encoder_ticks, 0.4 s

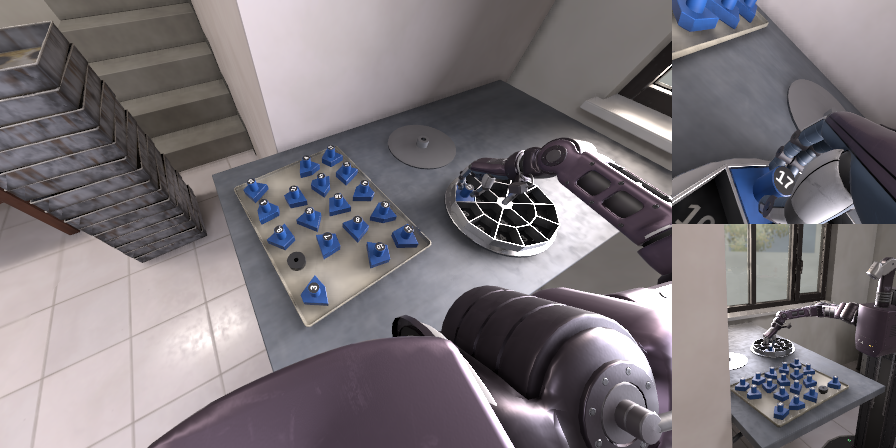R joints 122 107 -128 96 97 -49 -26, 370 -494 58, 2 2 -100, 98 20 2, 19, tips 13 23 104, 20 55 105, 5 55 105, -8 35 50, -18 34 45. Torso joints 624. Base. Head -20 57. Camera 115 -27 512, 51 -18 -84, -34 -94 0
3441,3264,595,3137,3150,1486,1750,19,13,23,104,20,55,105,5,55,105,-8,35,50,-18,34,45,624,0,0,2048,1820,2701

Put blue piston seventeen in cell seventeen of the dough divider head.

3441,3265,596,3137,3150,1486,1750,30,13,18,104,20,61,105,5,60,105,-8,35,50,-18,34,46,624,0,0,2048,1820,2701
